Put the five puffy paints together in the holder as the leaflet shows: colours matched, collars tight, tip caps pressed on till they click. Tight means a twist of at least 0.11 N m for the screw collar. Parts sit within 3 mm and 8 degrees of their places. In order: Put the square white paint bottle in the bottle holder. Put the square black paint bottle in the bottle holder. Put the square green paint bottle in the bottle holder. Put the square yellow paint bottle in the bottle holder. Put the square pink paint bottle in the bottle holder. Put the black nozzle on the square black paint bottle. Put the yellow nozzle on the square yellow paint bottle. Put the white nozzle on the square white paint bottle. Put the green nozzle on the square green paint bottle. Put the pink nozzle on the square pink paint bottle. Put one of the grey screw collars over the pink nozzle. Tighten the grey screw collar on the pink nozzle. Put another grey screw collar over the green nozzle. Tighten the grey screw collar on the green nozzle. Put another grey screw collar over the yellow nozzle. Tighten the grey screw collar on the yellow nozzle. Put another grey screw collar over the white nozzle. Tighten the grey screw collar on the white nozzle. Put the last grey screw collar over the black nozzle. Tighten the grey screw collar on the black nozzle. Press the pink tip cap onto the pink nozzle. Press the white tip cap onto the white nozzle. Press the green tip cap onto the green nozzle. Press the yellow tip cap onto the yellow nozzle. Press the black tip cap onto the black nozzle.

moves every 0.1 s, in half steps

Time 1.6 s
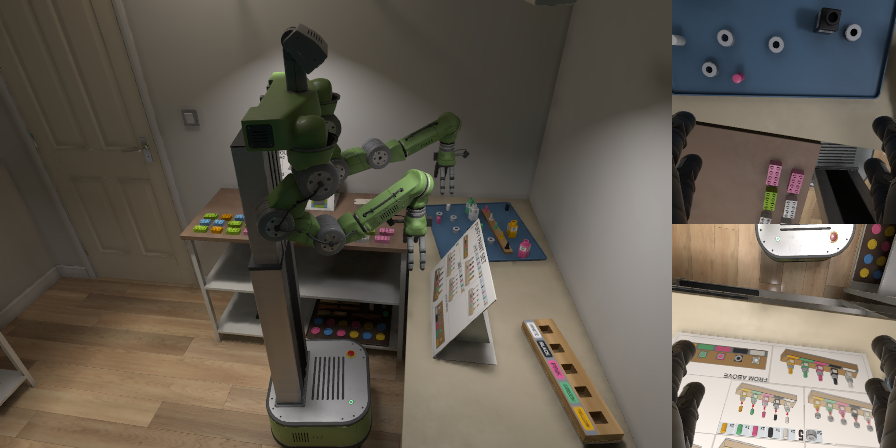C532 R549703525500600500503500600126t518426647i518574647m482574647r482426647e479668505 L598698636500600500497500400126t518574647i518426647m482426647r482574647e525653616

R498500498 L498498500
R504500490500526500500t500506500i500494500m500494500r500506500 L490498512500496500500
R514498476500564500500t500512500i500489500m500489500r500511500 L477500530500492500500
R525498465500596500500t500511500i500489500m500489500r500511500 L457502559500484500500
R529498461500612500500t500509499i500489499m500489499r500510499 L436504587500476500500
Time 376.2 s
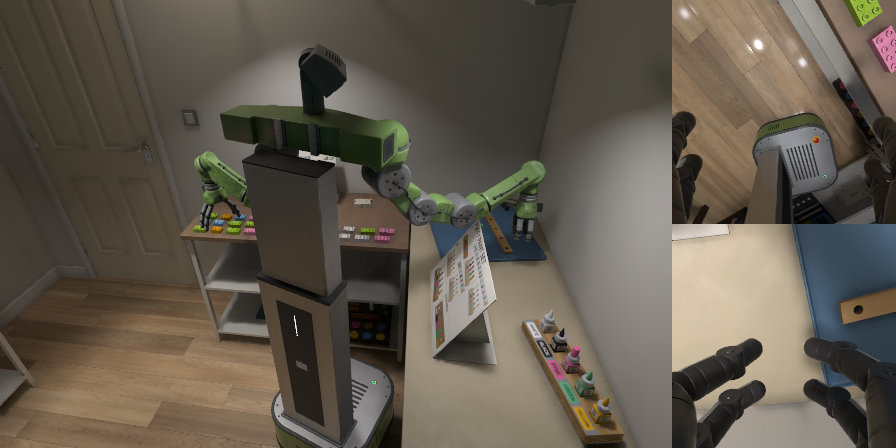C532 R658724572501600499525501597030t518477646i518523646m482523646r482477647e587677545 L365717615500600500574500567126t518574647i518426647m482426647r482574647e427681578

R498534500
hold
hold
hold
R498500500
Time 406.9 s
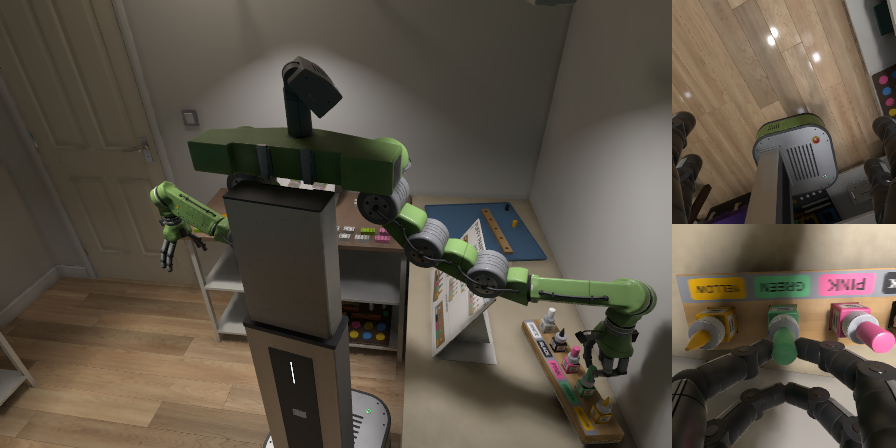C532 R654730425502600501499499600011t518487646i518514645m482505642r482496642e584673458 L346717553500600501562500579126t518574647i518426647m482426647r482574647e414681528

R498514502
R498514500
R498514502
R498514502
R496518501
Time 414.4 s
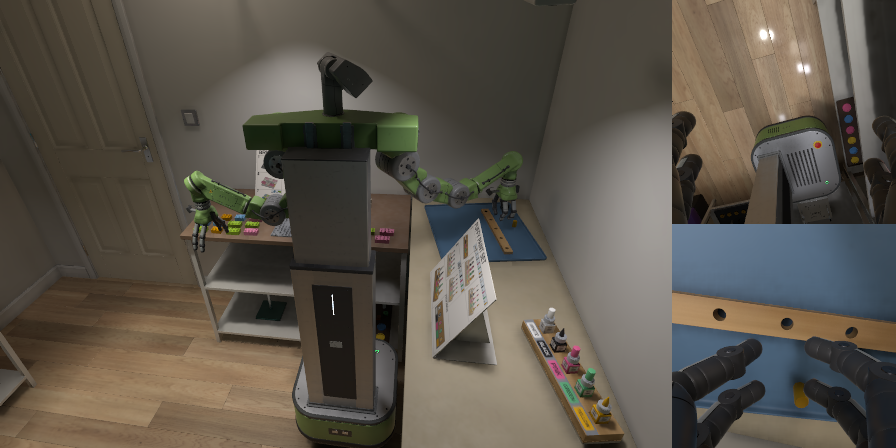C532 R666741636502600501485499599031t518477647i518523647m482523647r482477646e598692600 L357729599500600500545500589126t518574647i518426647m482426647r482574647e428694587

R498544499e500548500 L499546497e500548500
R499540497e500546500 L499544497e500544500
R499530497e502542501 L499534497e500536500
R499514497e502526501 L498518499
hold
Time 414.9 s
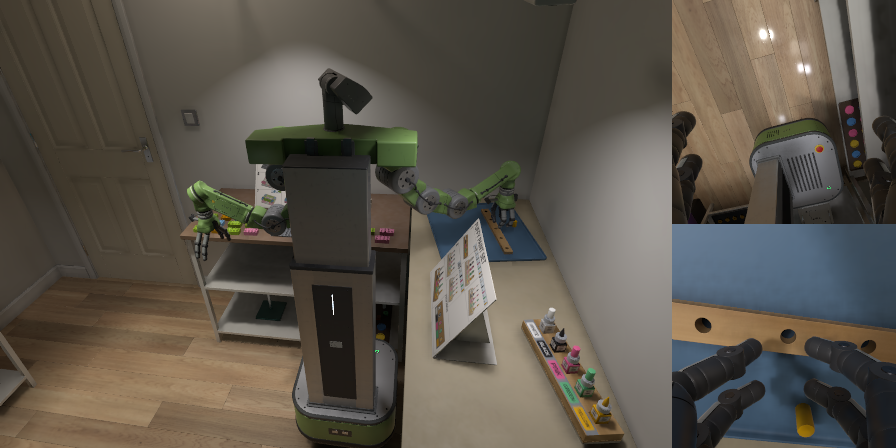C532 R666751636502600501485499599031t518477647i518523647m482523647r482477646e598703600 L357740599500600500545500589126t518574647i518426647m482426647r482574647e428704587

R498498499
hold
hold
R513492505501500498500
R532486512500500494500
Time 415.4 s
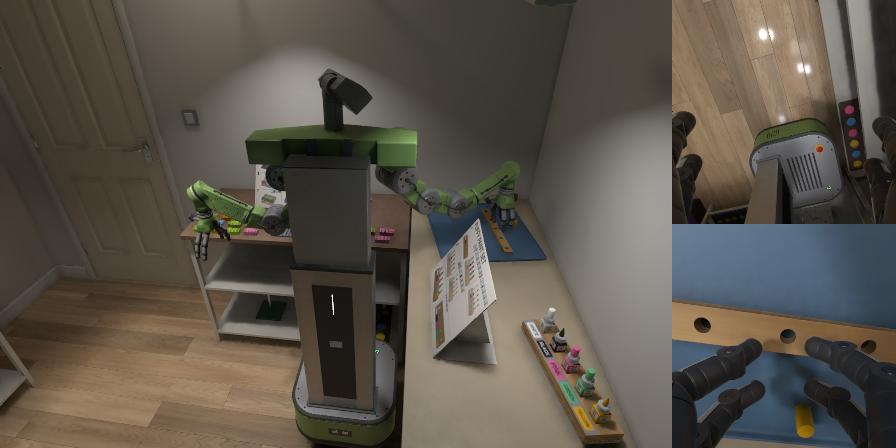C532 R667751637502600501485499599031t518477647i518523647m482523647r482477646e598702600 L357740599500600500545500589126t518574647i518426647m482426647r482574647e428704587

R558478522503502482500
R575478529504504474500
R578478530503504469500
R571484527504502472500
R552498520503502480500
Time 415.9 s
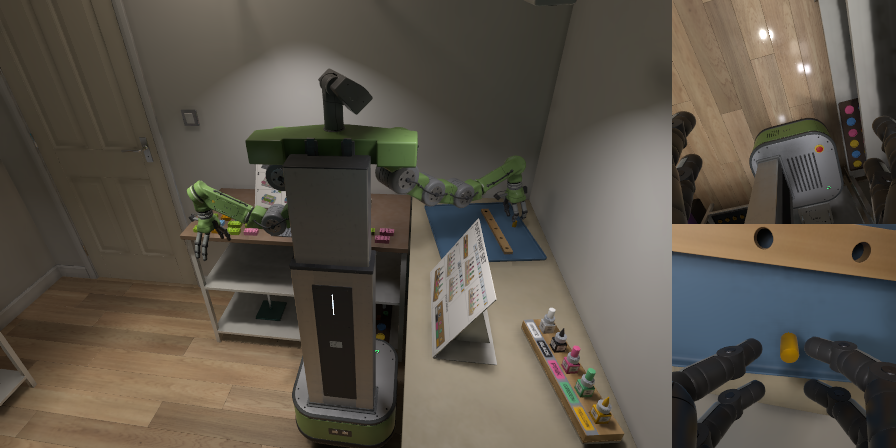C532 R685746643521598502487500599031t518477647i518523647m482523647r482477646e604692604 L357740599500600500545500589126t518574647i518426647m482426647r482574647e428704587

R532506512
R514506503
hold
hold
hold
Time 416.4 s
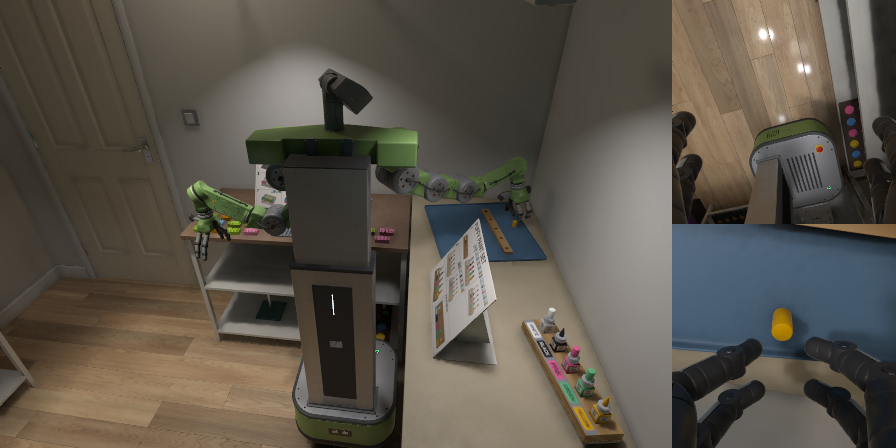C532 R689748645525597503488500599031t518477647i518523647m482523647r482477646e606689605 L357740599500600500545500589126t518574647i518426647m482426647r482574647e428704587

hold
R498498499
R498506499t500501500i500498500m500499500r500501500
R497522497t500506498i500491498m500492498r500508498
R497532497t500502500i500498500m500498500r500502500
R497530497t500504500i500495500m500496500r500504500
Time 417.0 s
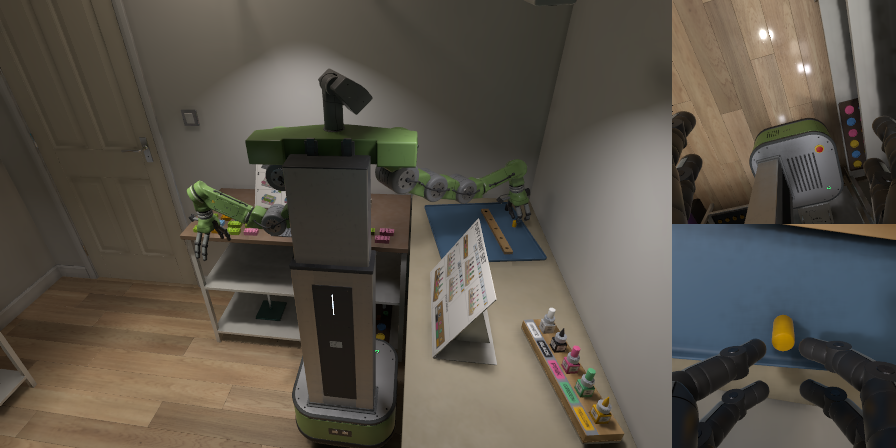C532 R689752645525597503488500599022t518480646i518518646m482519646r482481645e606689605 L357740599500600500545500589126t518574647i518426647m482426647r482574647e428704587

R498518499501500498500t500503501i500497501m500497501r500502501
Rt500504500i500496500
Rt500504500i500496500m500496500r500504500
Rt500504500m500496500r500504500
Rt500509496i500486494m500486494r500513495
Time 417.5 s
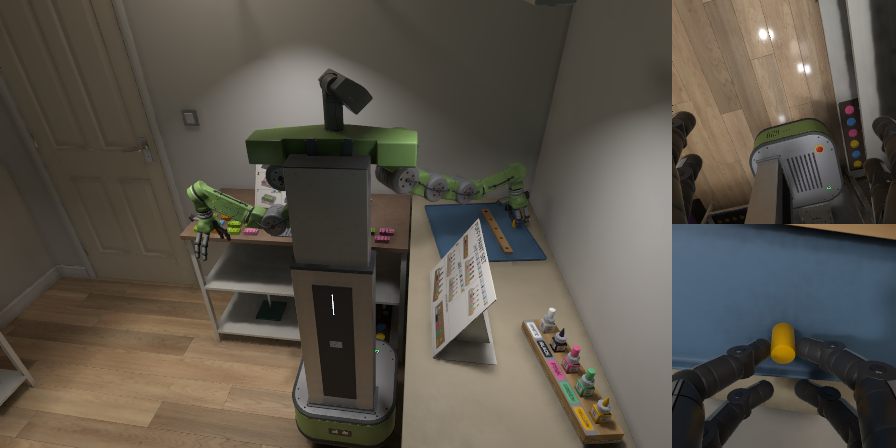C532 R689754645526597503488500599016t518484647i518516647m482516646r482484646e605690605 L357740599500600500545500589126t518574647i518426647m482426647r482574647e428704587

Rt500519491i500472485m500474486r500526487
Rt500521489i500468482m500472484r500528484
Rt500518491i500472486m500483491r500517491
Ri500473487m500484492r500516492
R497498497t500517492i500475488m500486493r500515493
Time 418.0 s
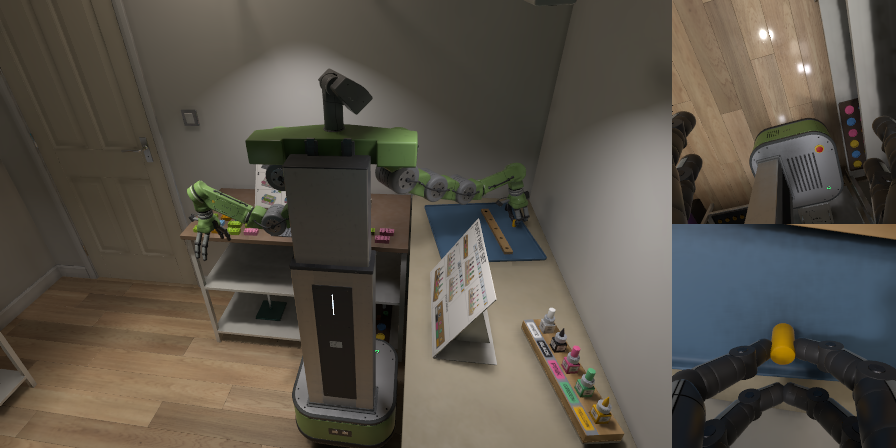C532 R689754645526597503488500599012t518486646i518514646m482505642r482494642e605690605 L357740599500600500545500589126t518574647i518426647m482426647r482574647e428704587

Rt500516493i500475489m500486494r500514494
Ri500476489m500487494r500513494
Rt500515494i500477490m500488494
Rt500514494i500478490m500489494r500511494
R499494497t500516493i500476488m500487493r500514493
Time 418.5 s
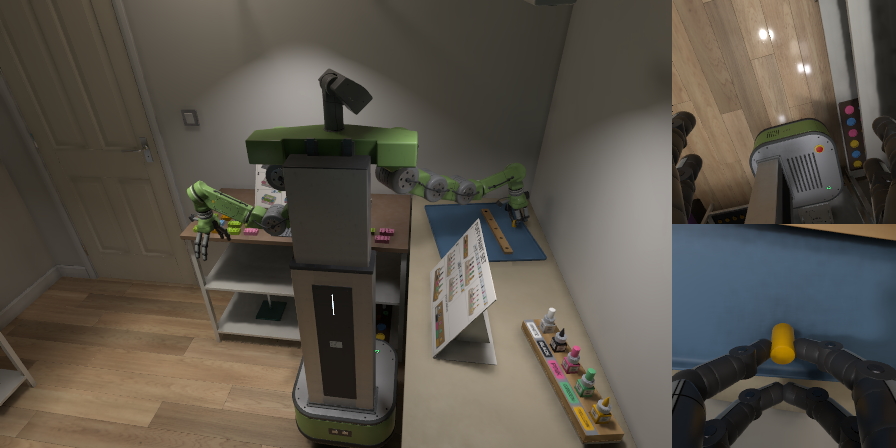C532 R689754644526597503488500599012t518486646i518514646m482505643r482494643e605690605 L357740599500600500545500589126t518574647i518426647m482426647r482574647e428704587

R499478497t500525486i500465479m500476484r500525484
R495456496t500527485i500462476m500473482r500528482
R475434488t500528484m500472481r500528481
R452420475t500528485i500461476
R428416464t500527485m500473482
